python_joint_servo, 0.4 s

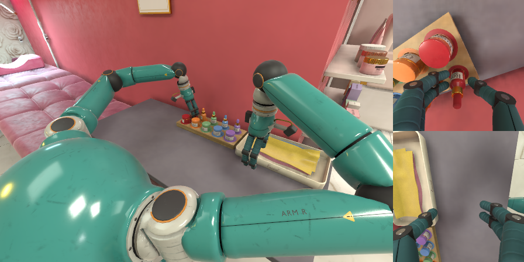R joints 130 93 -58 122 115 -106 -116, 426 -261 143, 9 -1 -100, -100 0 -9, 79, tips 0 -49 146, 12 47 146, -12 47 147. L joints 130 66 -81 84 -82 80 108, 654 172 52, 23 -13 -97, 49 87 0, 34, tips 0 26 145, 12 -25 147, -12 -25 146. Torso joints 252. Base. Camera -10 -379 503, 65 52 -55, 61 -79 -2
right.servo_j([2.268, 1.621, -1.015, 2.122, 2.004, -1.845, -2.024])
right.gripper.move(0.079)
right.move_thumb(0.000, -0.049, 0.146)
right.move_index(0.012, 0.047, 0.146)
right.move_middle(-0.012, 0.047, 0.147)
left.servo_j([2.275, 1.154, -1.407, 1.470, -1.434, 1.389, 1.885])
left.gripper.move(0.034)
left.move_thumb(0.000, 0.026, 0.145)
left.move_index(0.012, -0.025, 0.147)
left.move_middle(-0.012, -0.025, 0.146)
torso.move(0.252)
base.move(0.000, 0.000, 0.000)

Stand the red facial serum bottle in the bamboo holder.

right.move_thumb(0.000, -0.048, 0.146)
right.move_index(0.012, 0.048, 0.146)
left.servo_j([2.289, 1.153, -1.400, 1.459, -1.426, 1.409, 1.880])
left.gripper.move(0.035)
left.move_thumb(0.000, 0.027, 0.146)
